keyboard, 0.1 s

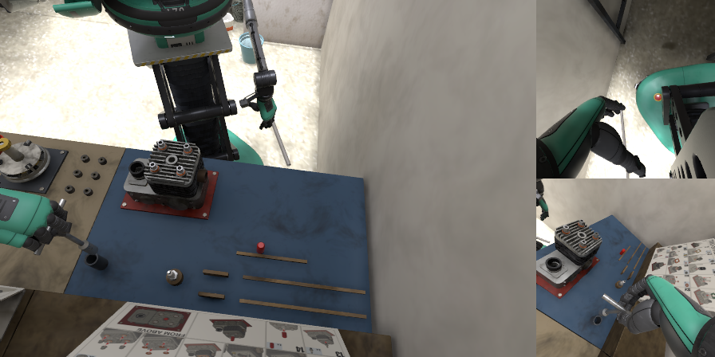R -345 500 169, -13 99 1, 99 13 -5, 3, tips 15 36 124, 23 54 125, 7 53 125, -10 42 57, -22 41 52. L -1 886 776, -44 76 48, -61 -65 46, 96, tips 15 12 123, 21 -106 124, 4 -106 125, -13 -107 122, -28 -104 102. Base. Camera 1522, 5 87 48, 100 -6 0

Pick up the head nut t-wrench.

R> d13 r9 w11 q1 x3
